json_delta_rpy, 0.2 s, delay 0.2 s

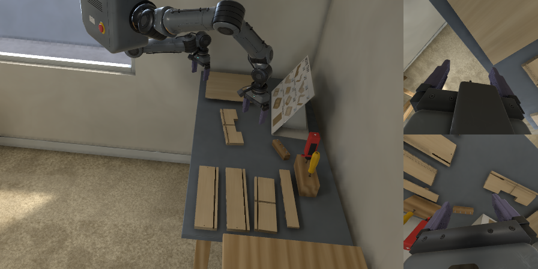R 355 -551 227, 0 0 -100, 0 100 0, 94. L 495 4 119, 0 0 -100, 0 -100 0, 94. Base. Camera -750 -1489 1192, 52 60 -61, 79 -61 8

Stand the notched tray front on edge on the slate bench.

{"right": {"position": {"x": 7.0, "y": 3.0, "z": -7.1}, "rotation": {"roll": 0.3, "pitch": -2.2, "yaw": -0.9}}}
